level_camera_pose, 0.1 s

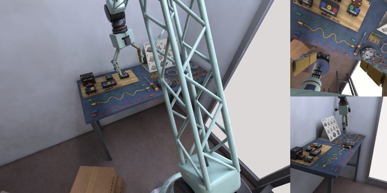R -96 464 789, 20 98 -5, 75 -12 65, 176. Base. Camera 744, 0 68 73, 100 0 0
R476616447520598495575488565176 B500500500

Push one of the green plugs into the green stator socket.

R476621453531595495564483575136
